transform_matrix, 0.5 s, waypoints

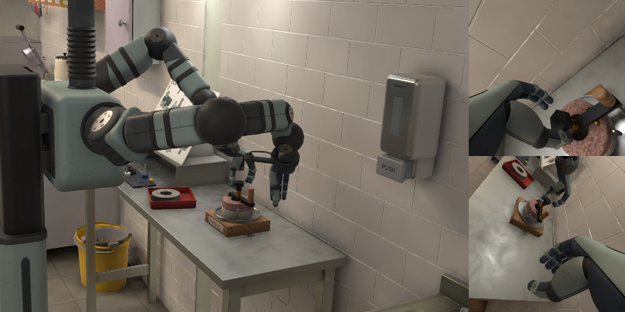R 450 -259 923, -1 1 -100, 50 87 0, 30, tips 12 18 104, 18 60 106, 3 61 105, -10 61 102. L 513 19 883, 0 0 -100, -97 -23 0, 47, tips 14 -6 105, 20 -66 105, 6 -67 105, -8 -34 56. Base. Camera -336 -1463 1394, 47 85 -25, 88 -47 5
right matrix: -0.867 0.498 -0.006 0.450 0.498 0.867 0.006 -0.259 0.008 0.002 -1.000 0.923; gripper: 0.030; thumb: 0.012 0.018 0.104; index: 0.018 0.060 0.106; middle: 0.003 0.061 0.105; ring: -0.010 0.061 0.102
left matrix: 0.234 -0.972 -0.002 0.513 -0.972 -0.234 -0.005 0.019 0.004 0.003 -1.000 0.883; gripper: 0.047; thumb: 0.014 -0.006 0.105; index: 0.020 -0.066 0.105; middle: 0.006 -0.067 0.105; ring: -0.008 -0.034 0.056
base: 0.000 0.000 0.000

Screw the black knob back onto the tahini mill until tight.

right matrix: -0.867 0.498 -0.007 0.450 0.498 0.867 0.006 -0.259 0.009 0.002 -1.000 0.922; index: 0.018 0.061 0.106; ring: -0.010 0.062 0.102
left matrix: 0.246 -0.969 -0.006 0.510 -0.969 -0.246 -0.005 0.033 0.003 0.007 -1.000 0.897; gripper: 0.042; thumb: 0.012 -0.012 0.105; middle: 0.006 -0.066 0.105; ring: -0.008 -0.034 0.055
